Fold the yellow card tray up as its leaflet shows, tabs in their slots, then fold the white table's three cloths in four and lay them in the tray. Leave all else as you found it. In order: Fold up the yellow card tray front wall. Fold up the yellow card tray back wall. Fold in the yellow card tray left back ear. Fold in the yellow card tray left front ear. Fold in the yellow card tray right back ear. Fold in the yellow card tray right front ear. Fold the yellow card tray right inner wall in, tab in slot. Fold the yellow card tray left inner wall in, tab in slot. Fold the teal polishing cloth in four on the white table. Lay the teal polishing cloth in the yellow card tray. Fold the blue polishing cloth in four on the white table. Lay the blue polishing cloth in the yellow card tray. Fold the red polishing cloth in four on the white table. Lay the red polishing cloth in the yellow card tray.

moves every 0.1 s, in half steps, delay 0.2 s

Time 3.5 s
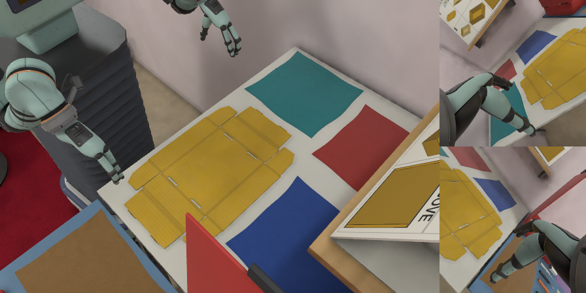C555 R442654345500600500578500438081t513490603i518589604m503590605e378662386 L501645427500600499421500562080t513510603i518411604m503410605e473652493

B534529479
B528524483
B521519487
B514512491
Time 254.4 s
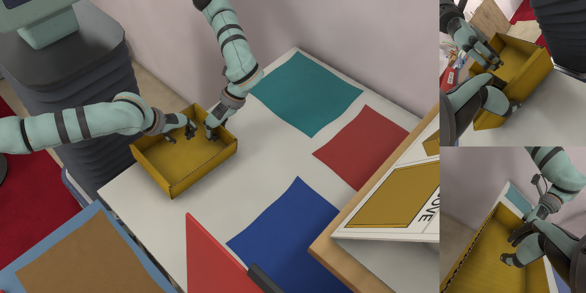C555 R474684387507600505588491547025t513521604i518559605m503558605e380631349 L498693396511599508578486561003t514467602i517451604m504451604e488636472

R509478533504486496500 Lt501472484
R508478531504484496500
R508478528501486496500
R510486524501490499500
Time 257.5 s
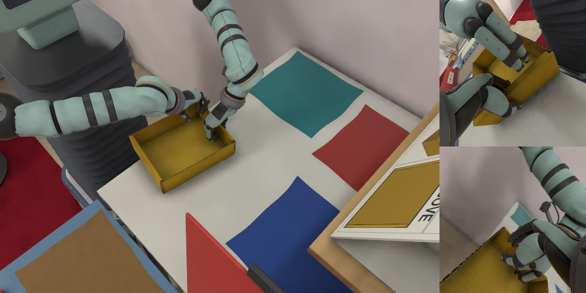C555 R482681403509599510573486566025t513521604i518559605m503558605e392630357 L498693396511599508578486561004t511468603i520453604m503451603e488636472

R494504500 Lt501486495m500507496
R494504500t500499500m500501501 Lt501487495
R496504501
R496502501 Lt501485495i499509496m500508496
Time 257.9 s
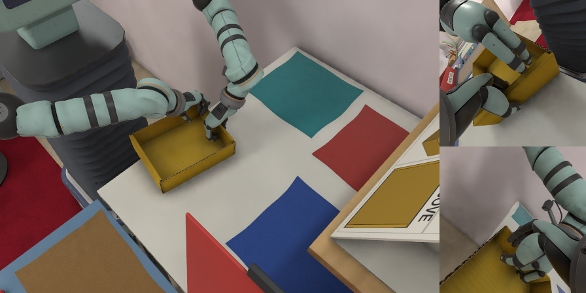C555 R482683403509599510573486567025t513521604i518559605m503558605e392631358 L498693396511599509578486561004t511469603i518452604m503451603e488635472

hold
Lt502485495i499509497
Rm500502500
R497498500
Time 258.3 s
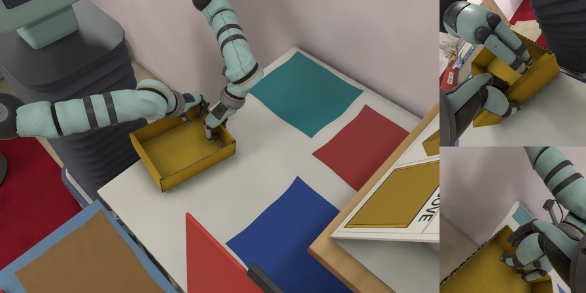C555 R482684403510599510573486566026t512520604i518559606m503558605e392631358 L498693396511599509578486561004t511469604i518453604m503451603e488636472

R496494499
R493490498
R492488497
R492488497
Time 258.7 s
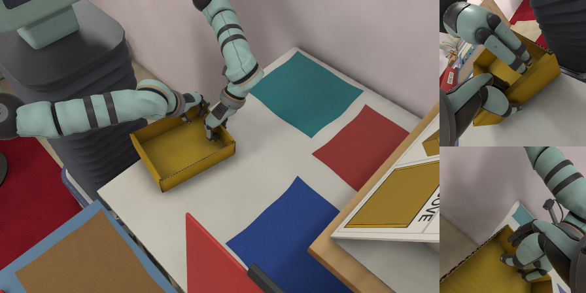C555 R482683403509599510573486566026t512520604i518559605m503559605e392631358 L498693396511599509578486561004t511470604i518453604m503452603e488635472

R494488500501504496500m500499500
R497486503504506493500
R497486503507508493500
R499486501507508493500 Lt503484494
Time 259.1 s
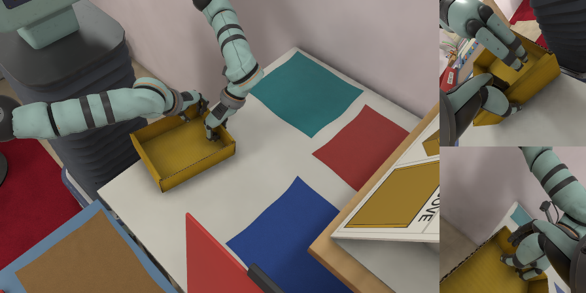C555 R481681403512599511574484565026t512520604i518559605m503559605e391631357 L498693396511599509578486561004t511470604i518453604m503452603e488635472

R500486503506508492500
R499486504504508493500e504500504
hold
hold
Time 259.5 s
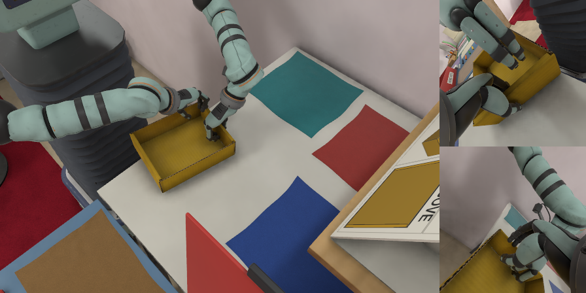C555 R482679403518597515577477559026t512520604i518559605m503559605e388633356 L498693396511599509578486561004t511470604i518453604m503452603e488635472

R496498501501500499500
Lt504484494
hold
hold
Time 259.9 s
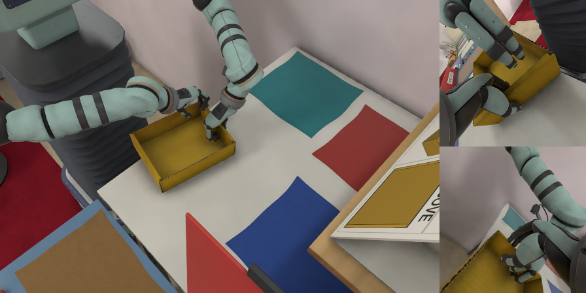C555 R482678404519597516578475558026t512520604i518559605m503559605e387633356 L498693396511599509578486561004t511470604i518453604m503452603e488635472

R499498504500502500500
R503500509500504500500
R504502510500504500500
R503502509500504500500
R504502507500504500500
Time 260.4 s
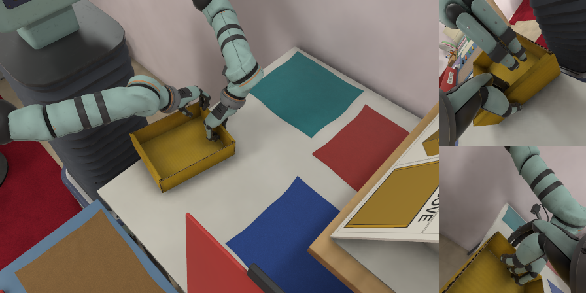C555 R483678405519597515579475557026t512520604i518559605m503559605e388634357 L498693396511599509578486561004t511470604i518453604m503452603e488635472

R504502507499504499500
R500504506
R497506503
hold
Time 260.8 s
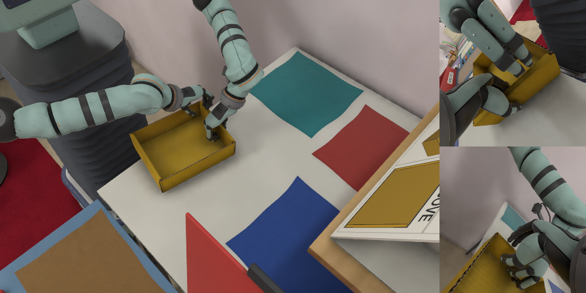C555 R485679406520597515580475555026t512520604i518559605m503559605e389634359 L498693396511599509578486561004t511470604i518453604m503452603e488635472

R494498500
Lt505484494
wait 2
R496502501
R496506501
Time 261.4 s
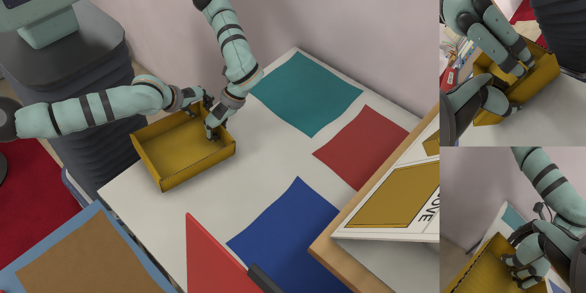C555 R485680406520597514580475555026t512520604i518559605m503559605e389635359 L498693396511599509578486561004t512470604i518453604m503452603e488635472

R494508500
R494510500
R496514501m500500501
R496516501
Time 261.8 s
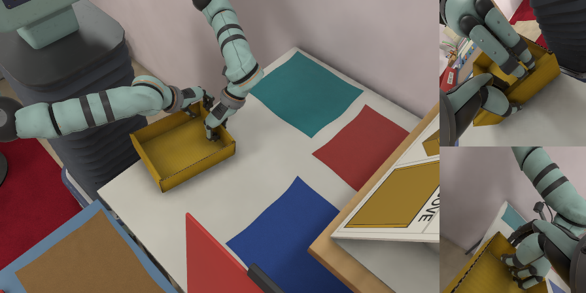C555 R485681406520597515580475555026t512520604i518559605m503559604e389635360 L498693396511599509578486561004t512470604i518453604m503452603e488635472

R493518501m500500502
R494522500
Ri500499500
R494524500
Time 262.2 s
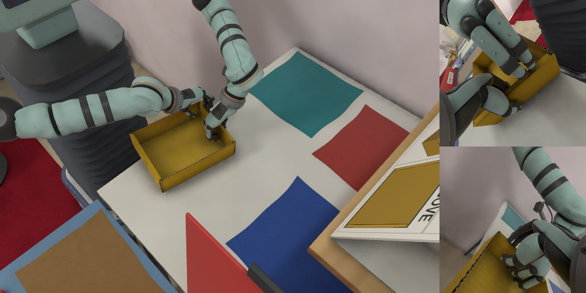C555 R485681406522596515580474554026t512520604i518559605m503559604e389636360 L498693396511599509578486561005t512470604i518453604m503452603e488635472

Rm500500503
hold
hold
hold
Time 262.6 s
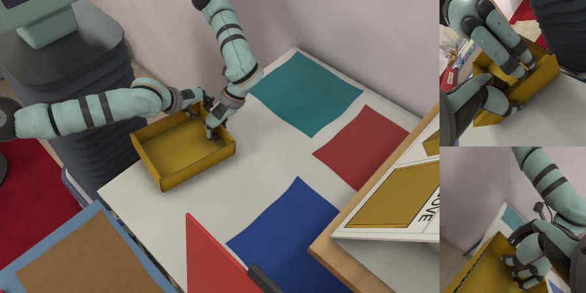C555 R485681406522596515579473554026t512520604i518559605m503559604e389636360 L498693396511599509578486561005t511470604i518453604m503452603e488635472

Rm500501503
hold
R494520500m500501503
R494514500m500501504
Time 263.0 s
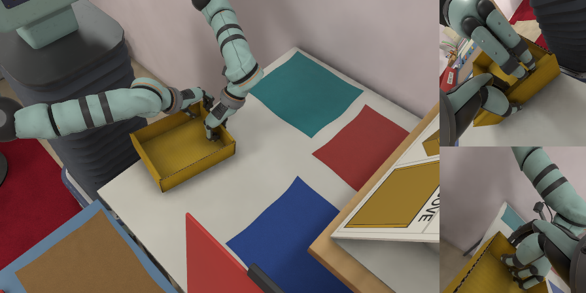C555 R485681406522596515579473555026t512520604i518559605m503558604e389636360 L498693396511599509578486561005t511470604i518453604m503452603e488635472

R496508501
R496502501i500499500
R494496500m500502503
R496492501
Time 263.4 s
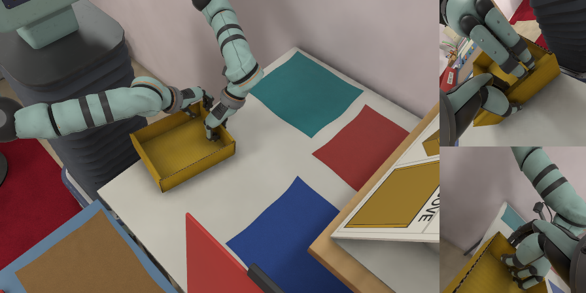C555 R485681406522597515580474554025t512520604i518558605m503558606e389636360 L498693396511599509578486561005t512470604i518453604m503452603e488635472

R494486500i500501500m500503501
R492482497m500500499
R490480496m500499497 Lt505484494i499510495
R489480494
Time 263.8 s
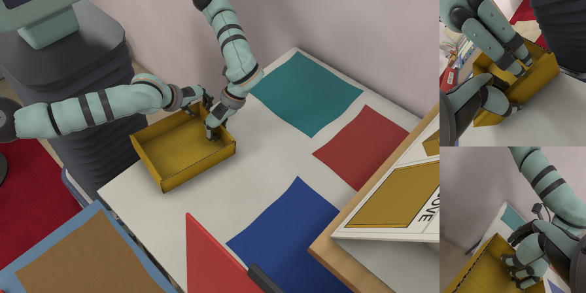C555 R485679406520597514580475555027t512520604i518558605m503560608e389635359 L498693396511599509578486561004t512469604i518453604m503452603e488635472

R489482494
R489482494
R492484497
hold
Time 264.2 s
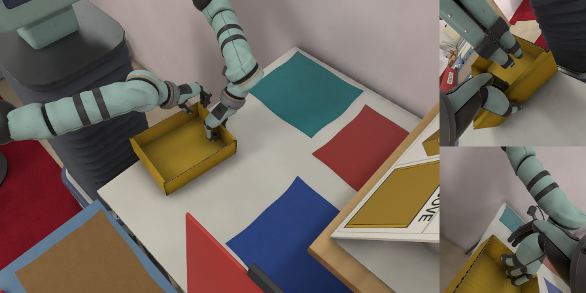C555 R484675404520597514580476555026t512520604i518559605m503559605e388633357 L498693396511599509578486561004t513470604i518453604m503452603e488635472

R494496500
hold
hold
R483496486500506503500t500499500m500501500 Lt504480492i499512495m501508496
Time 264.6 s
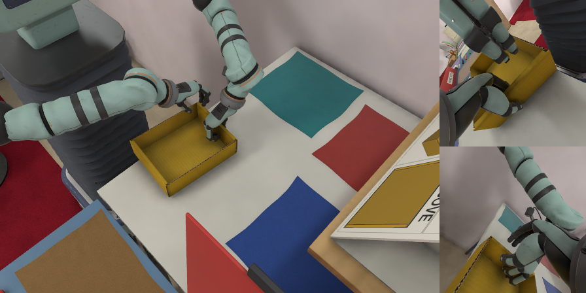C555 R483674404520597514580475555026t512520604i518559605m503559605e387633355 L498693396511599509578486561004t513470604i518453604m503453602e488635472

R469492471500514503500i500501500m500502500 L496496499t505469483i499520490m501511494
R465490467499516501500e473514493 L494496497t506467481i499521488m501512493
R465490467499514504500t500498500i500502500e473522501 L492496494t506467481i500522488m502513493
R465492467499514504500m500501500e474522505 L486496486500496500500t505467481m504513493
